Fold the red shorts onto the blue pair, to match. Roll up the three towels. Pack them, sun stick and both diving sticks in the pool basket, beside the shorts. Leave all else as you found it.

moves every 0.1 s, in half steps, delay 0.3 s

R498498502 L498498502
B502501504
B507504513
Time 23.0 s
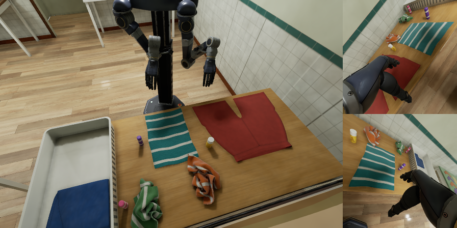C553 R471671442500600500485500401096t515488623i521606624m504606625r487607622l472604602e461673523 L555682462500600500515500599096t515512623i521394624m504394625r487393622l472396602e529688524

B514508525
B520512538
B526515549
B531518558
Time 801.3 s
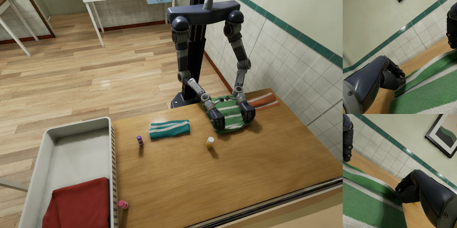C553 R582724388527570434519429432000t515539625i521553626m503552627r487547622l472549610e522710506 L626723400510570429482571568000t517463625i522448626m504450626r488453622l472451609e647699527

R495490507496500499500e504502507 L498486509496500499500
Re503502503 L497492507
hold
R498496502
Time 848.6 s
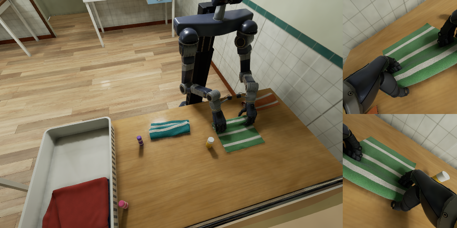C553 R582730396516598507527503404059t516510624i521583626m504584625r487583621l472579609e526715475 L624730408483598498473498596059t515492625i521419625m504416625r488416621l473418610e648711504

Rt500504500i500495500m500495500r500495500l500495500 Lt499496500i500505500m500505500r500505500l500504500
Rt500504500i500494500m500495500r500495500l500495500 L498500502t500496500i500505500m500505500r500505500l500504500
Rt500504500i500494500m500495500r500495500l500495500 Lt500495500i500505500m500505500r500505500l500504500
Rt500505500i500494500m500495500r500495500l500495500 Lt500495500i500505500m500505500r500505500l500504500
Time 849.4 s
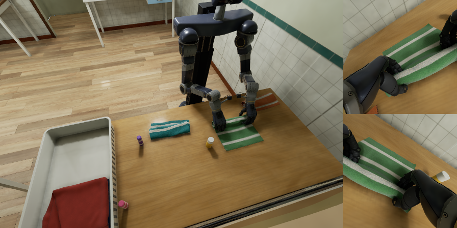C553 R582730397516598507527503404038t515519625i521570626m504573625r488572621l472567609e526715475 L624730408482598498473497596039t515482625i521430626m504427625r488427622l473428609e649711503

Rt499506500i500493500m500495500r500495500l500495500 L498500502t499493500i500506500m500506500r500505500l500505500
Rt499505500m500495500r500495500l501494500 Lt499493500i500507500m500505500r500505500l500506500
Rt499506500i500493500m500495500r500495500l501494500 L500500502t500492499i500508499m500505500r500505500l500506500
Rt499502499i500491499m500495500r500495500l500494500 Lt500491499i500509499m500506500r500506500l500506500
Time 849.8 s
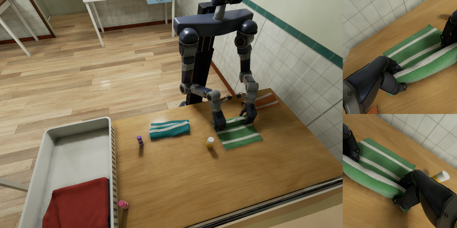C553 R582730397516598508527503404029t516523624i521564626m504568625r488566622l472560609e526715475 L624730408482598498473497596028t516478625i521436626m504432625r487433622l473434610e649711503

Ri500490499m500494500r500494500l500495500 Lt500496499i500509499m500506500r500506500l500506500
Rt499503499i500496498m500494499r500494500l500495500 L500500502i500508499m500506499r500506500l500506500
R500500500i500499499m500494500r500494500 Li499503499m500506499r500506499l500506500
Rm500495500r500494499 Li499502499m500506500r500506499l500506500
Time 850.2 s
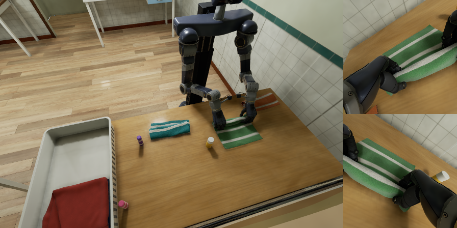C553 R582730397516598508526503404025t516521625i521559627m504563626r487560622l472553609e526715475 L624730408482598498473497596018t515474625i522442626m504439626r487439622l473441610e649711503

R498500502m500495500r500493499 L500500502m500505500r500506500l500505499
R498500502m500494500r500494499 Lm500506499r500505500
Rm500494499r500494500 Lm500507499r500506500
Rm500493499 Lm500507499r501506499
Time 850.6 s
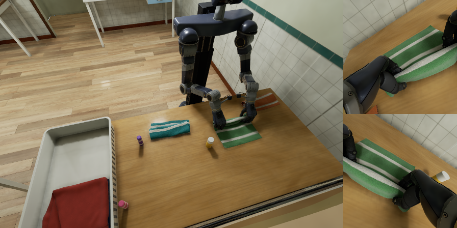C553 R582730397516598508527503404021t515521625i521558626m504557626r487553622l472549609e526715475 L624730408482598498473497596017t515476625i521444626m504444626r487445622l472449610e649711503

Rm500493499 Lt500492499i500504499m500502499
Rt500508499i500498499m500498499r501500499l500501500 Lt501480496i499510497m500505497
Rt501520496i499492497m500496497 Lt502468490i499516494m500508495
Rt502532492i499486495m501493496 Lt503461485i498519491m501511494
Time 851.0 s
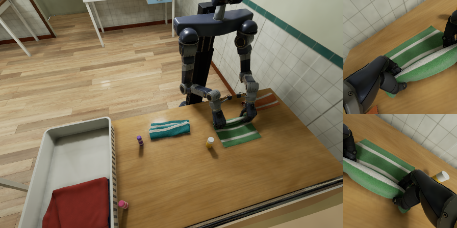C553 R582730397516598508527503404020t515520625i521557626m504552626r487548622l472549609e526715475 L624730408482598498473497596016t515477625i521444626m504447627r487451622l472451609e649710503

Rt503538487i499483493m501490495r500499500 Li498519492
Lr501505497
Rt501532487i499484493m500489495r500498500l500499500 Li492515493m500511495r501506497
Rt501532487i498483493 Li492516493
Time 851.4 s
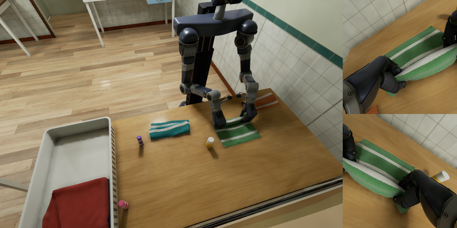C553 R582730397516598508527503404010t517528624i521554625m504552626r488549622l472550609e526715475 L624730408482598498473497596009t518472625i526448625m504448626r487450623l472451609e649710503

Rt501533487m501488494 Lt501463486m501511495
Rm502488494 Li496520492m502511495
Ri497482493 Lt502465486i502521491
Rm499487494 Li503522491m500512495
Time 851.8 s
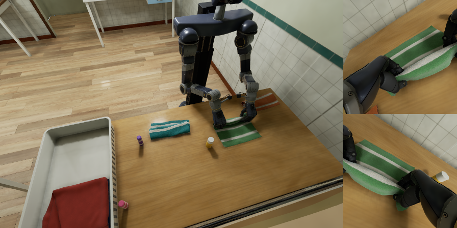C553 R582730397516598508527503404008t518529624i523553625m503552626r487548622l472549609e526715475 L624730408482598498473497596008t517471625i520446626m503449626r488452622l472451609e649710503

Rt501534486 Lt501464485
Ri499481492 Li499522490m501512494
Rt501535486m500487494 Lt500463485m503512494
R498498502500500500500 L498492502i499523490
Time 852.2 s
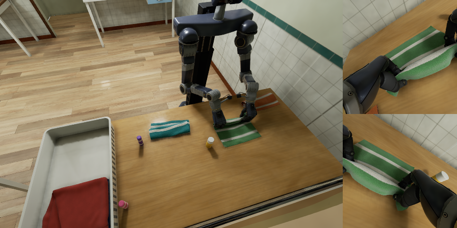C553 R582730397516598508527503404008t518529624i520554626m506551626r487548622l472549609e526715475 L624730408482598498473497596007t519470625i520446627m503450626r488453621l472451609e649710503

R501488504498500500500 L498484502498500498500
R500480502496500501500t500536486i495482492 L500476500496502499500
R500474502496500499500t500537485 L500472502496502499500t500462484
R498470502493500497500i496480491 L500468502493500497500
